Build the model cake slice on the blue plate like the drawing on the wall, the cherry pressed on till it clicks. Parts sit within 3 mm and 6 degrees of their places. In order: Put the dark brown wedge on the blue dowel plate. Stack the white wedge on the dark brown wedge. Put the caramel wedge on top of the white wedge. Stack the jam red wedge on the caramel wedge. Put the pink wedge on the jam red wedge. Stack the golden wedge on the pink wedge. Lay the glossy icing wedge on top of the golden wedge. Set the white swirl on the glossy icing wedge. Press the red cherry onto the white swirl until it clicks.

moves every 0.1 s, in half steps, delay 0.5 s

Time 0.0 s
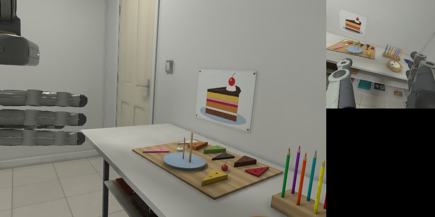C509 R454529362586511550551476417152t500408676i530590678m500590678r470590678e425431350

hold
B504500494
B513500480
B525499462
B535498448
R501500498 B540498442
B539498444
R498500499 B533499451
B524499465
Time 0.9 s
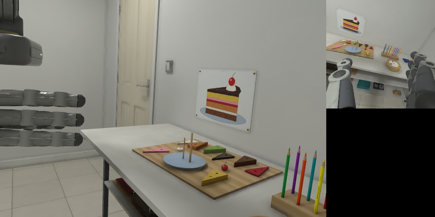C509 R454529359588510547548476416152t500408676i530590678m500590678r470590678e426431349

B511500483
R499498502
hold
hold
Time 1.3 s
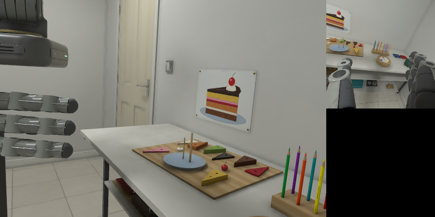C509 R458529348594511531533476409152t500408676i530590678m500590678r470590678e428431344

hold
hold
hold
hold
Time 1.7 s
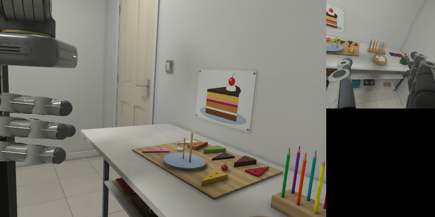C509 R459529345596511527528476407152t500408676i530590678m500590678r470590678e429431341

Ri500504498r500504498
Ri500515493r500515493
Ri500524487r500524487
Ri500528483r500528483
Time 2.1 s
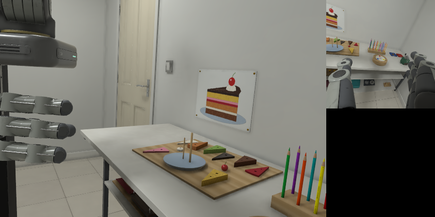C509 R459529346596511527529476407152t500408676i530590678m500590678r470590678e429431341

Ri500522484r500522484
hold
hold
Ri500503497r500503497
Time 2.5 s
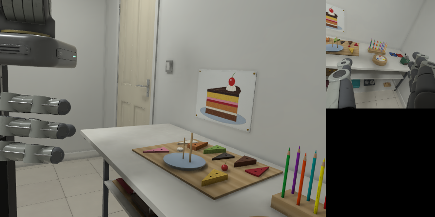C509 R459529346596511527529476407152t500408676i530598675m500590678r470598675e429431341

Rt500503500i500504496m500498500r500504496
R509504500499500502500t500511500m500489500
R522510498497500505500t500512500m500488500
R541518500497498510500t500511499m500489499
R559526501497498514500t500509499m500490499
R580530503496498516500t500507500m500489500e582496538
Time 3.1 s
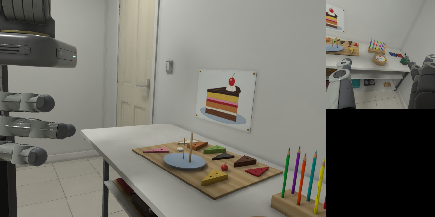C509 R459529345596511527529476407152t500407676i530620661m500590678r470620661e429431341

R598532509494498519500t500506500m500488500e594494552
R608530516492498518500t500506500m500488500e596490562
R613526524493498517500t500507500m500488500e591484571
R613520531493498517500t500508500m500488500e582482575
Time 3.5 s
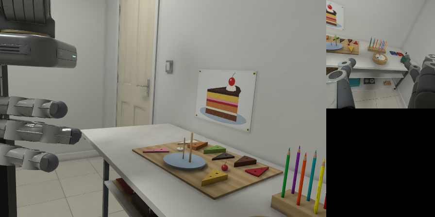C509 R464531345595515527530476408135t500419676i530620661m500578678r470620661e434430343

R614514538494498515500t500508499m500488500e575482578
R610508545495500513500t500509500m500488500e570478584
R605506554495500513500t500509500m500488500e562476587
R601502561496498511500t500509500m500488500e555474590
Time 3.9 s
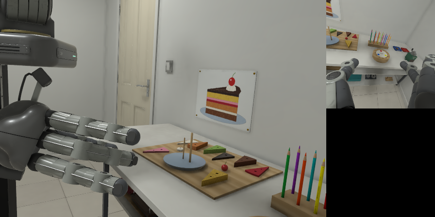C509 R484538347592528529535476409114t500427676i530620661m500564678r470620661e452429353

R600496567496498511500t500510500m500495500e547474592
R595494571496500511500t500510500m500495500e539470595
R590490577496500511500t500510500e532470595
R583488585497498510500t500511500e526470594
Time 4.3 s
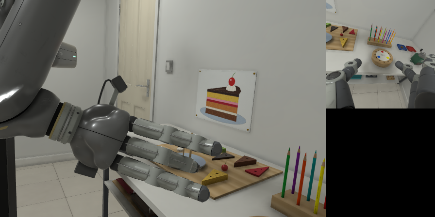C509 R509542354588539529540477411092t500435676i530620661m500550678r470620661e469426370

R579484589497498510500t500512500e518468595
R572482593497498510500t500506499i500504497m500489498r500504497e509466594
R567480599495498509500t500501500i500505496m500499500r500505496e503468593
R557480603495500509500t500506499i500504496m500493499r500504496e496466594
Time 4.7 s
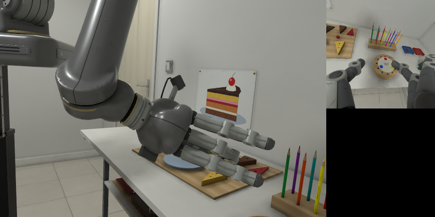C509 R531542369583547529543479412072t500445676i530620661m500541678r470620661e480420389

R551478606497500510500t500503500i500502498m500505501r500502498e489466590
R543476608497498510500i500502498r500502498e483466584
R536474612497498510500i500504496r500504496e478466581
R526474615497498510500e474466579
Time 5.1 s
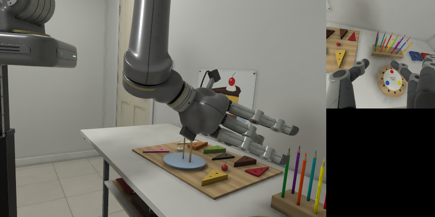C509 R549539388579554530546481413057t500457676i530620661m500537678r470620661e484414410

R517476617496496511500e470468575
R508478617496496511500i500504496r500504496e465468567
R501478617498498512500e461468563
R490478618498498512500e457468556
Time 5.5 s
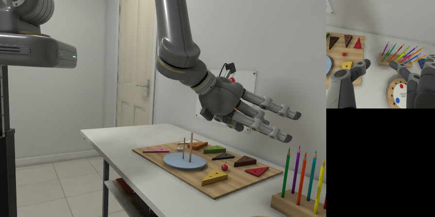C509 R561535411574560529548482414053t500460676i530622660m500536678r470622660e483406429

R481480617495496513500e457470549
R471486614496496516500e457470540
R462488609496496516500e460472531
R452492606495494518500e463474521
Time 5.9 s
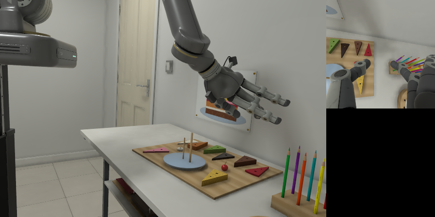C509 R565530436569567529552484416055t500460676i530622660m500538678r470622660e476399445

R445496600497494519500e469476510
R444502585497494519500e479480497
R447506567497496519500
R459504548498496512500
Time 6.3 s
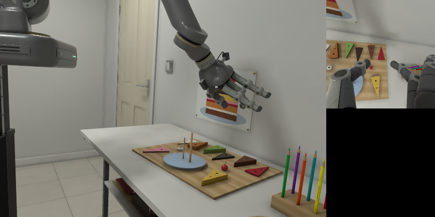C509 R561526462561574529555488417055t500460676i530622660m500538678r470622660e467392457

R469504531500496509500
R478506520499496506500
R488502509500498504500
hold
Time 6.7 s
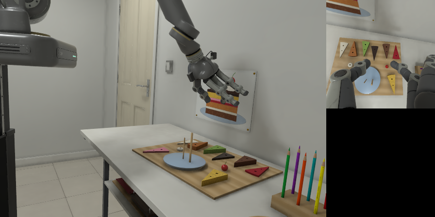C509 R551525482551581529559492419055t500460676i530622660m500538678r470622660e460387460

hold
R500502500
hold
hold
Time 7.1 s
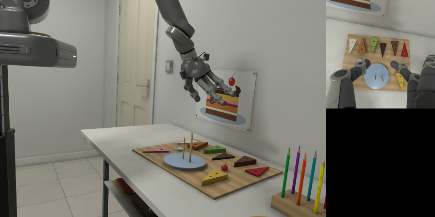C509 R543526492542586528561496421055t500460676i530622660m500538678r470622660e459386457

hold
hold
hold
Re505500482
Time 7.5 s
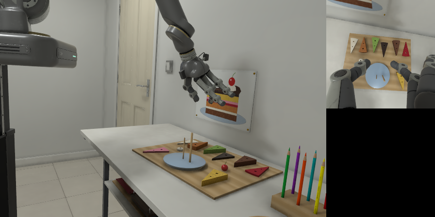C509 R542527492541586529562497421055t500460676i530622660m500538678r470622660e460385456

R498500499e511500467
Re514500462
Re515500465
Re514502467
Re512504470
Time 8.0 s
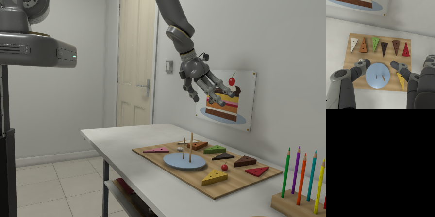C509 R542527493541586529562497421055t500460676i530622660m500538678r470622660e460386456

R500500500
hold
hold
Re505502487
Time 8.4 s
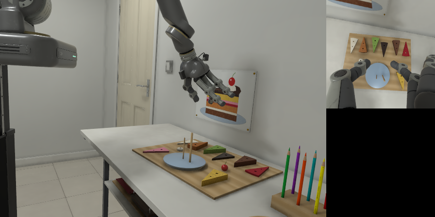C509 R542527492541586529562497421055t500460676i530622660m500538678r470622660e462386449

hold
hold
hold
hold
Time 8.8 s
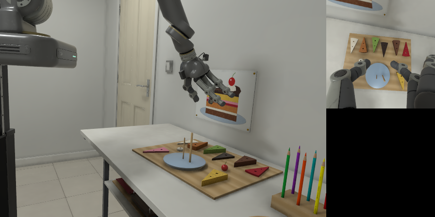C509 R542527493541586529562497421055t500460676i530622660m500538678r470622660e464386445

R512504500
R526512498
R544520495e534530480
R560528495501500498500e546542480
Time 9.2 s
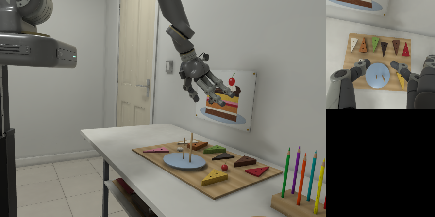C509 R542527492541586529562497421055t500460676i530622660m500538678r470622660e464386443

R584542496e564568467
R596552492502500497500e571584455
R598558493e567594453
R596564492504500497500e563606460
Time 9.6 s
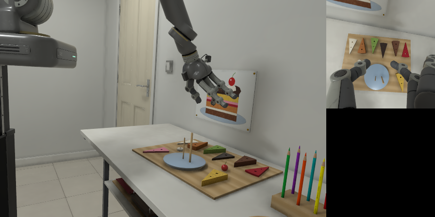C509 R545528492541586529562497421055t500460676i530622660m500538678r470622660e467388441

R592574494504500497500e556614469
R588580494502498497500e548618479
R576588494e540622490
R561592497503500495500e529616498
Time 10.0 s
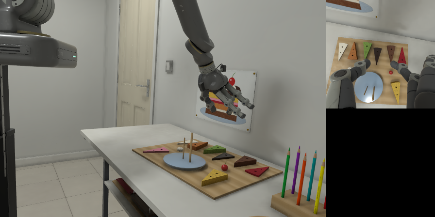C509 R563538491542586529562496422055t500460676i530622660m500538678r470622660e480402433

R543590496e519602506
R527578497e512582511
R514558499e507558513
R506540501e502534513
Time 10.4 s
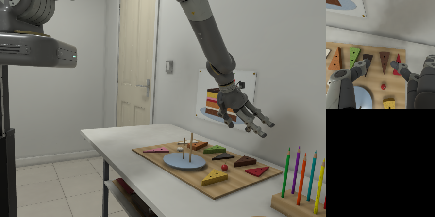C509 R583554490542585531563497422055t500460676i530622660m500538678r470622660e492427424

R502524501e501518510
R502514501e503510504
Re500504504
hold
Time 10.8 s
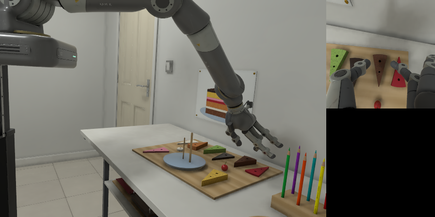C509 R590571489543584532563497422055t500460676i530622660m500538678r470622660e497451423

R500498500
hold
hold
R496510503
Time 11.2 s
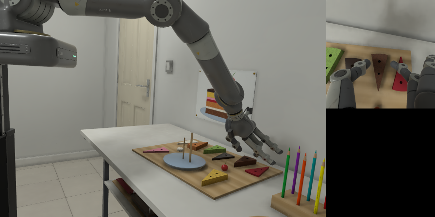C509 R591578489544584532562497422055t500460676i530622660m500538678r470622660e497456425

R494520503
R495528504
R499528502
R498524499
R500514500
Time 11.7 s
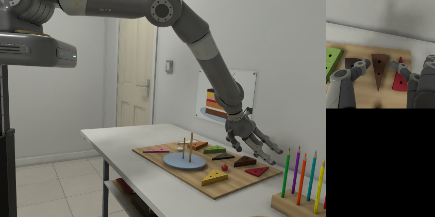C509 R591578489544584532562497422055t500460676i530622660m500538678r470622660e497456425

R500506500498500499500
hold
hold
hold
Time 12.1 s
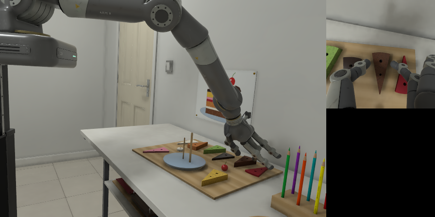C509 R590583490544584532562497422055t500460676i530622660m500538678r470622660e497460427

hold
Rt500505500i500503497m500495500r500503497
hold
Rm500495500
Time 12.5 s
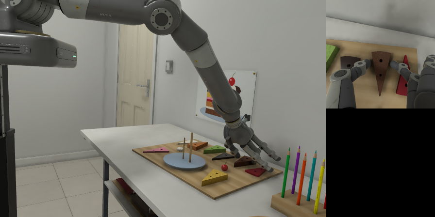C509 R591585490544584531562496422055t500460676i530622660m500538678r470622660e497461428

Rt500505500m500495500
Rt500505500m500495500
Rt500505500m500495500
Rt500505500m500495500
Rt500502500m500495499
